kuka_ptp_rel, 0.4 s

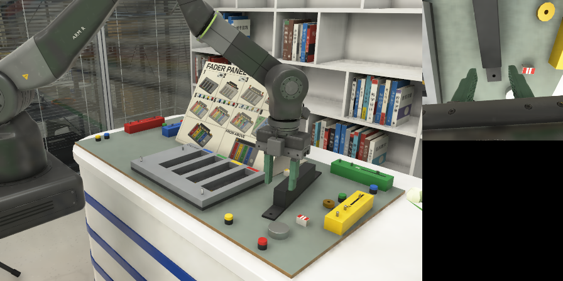R joints 36 59 68 0 54 -48, 513 -404 82, 0 0 -100, 22 -98 0, 48. Torso joints 449. Base. Camera -119 -880 465, 62 70 -34, 75 -66 -1

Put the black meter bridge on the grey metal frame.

PTP_REL {A1 -0.83, A2 0.73, A3 -1.55, A4 -0.01, A5 0.84, A6 0.86}
